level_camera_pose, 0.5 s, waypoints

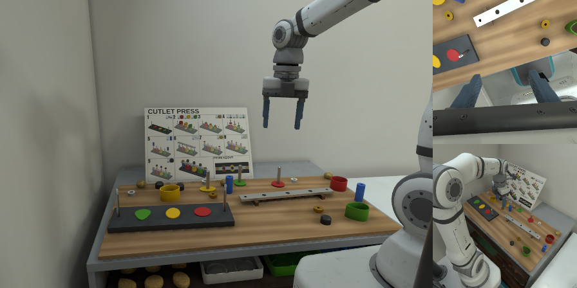R 179 169 774, -1 100 -1, 100 1 -6, 73. Base. Camera 469, 1 29 96, 100 -3 0
R545542443499600499600501494073 B500500500

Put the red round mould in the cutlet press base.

R580568472500600500579501438073
